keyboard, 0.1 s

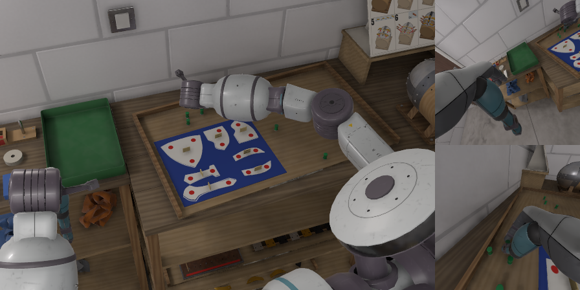R -15 1188 1344, -19 88 43, 89 -3 46, 0, tips 21 43 154, 24 72 155, 9 54 89. L -350 911 652, 0 100 0, 45 0 -89, 119, tips 21 14 152, 30 -130 154, 6 -130 154. Base. Camera 1221, 1 72 69, 100 -1 0

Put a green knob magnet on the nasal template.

R> thumb 0 -1 0
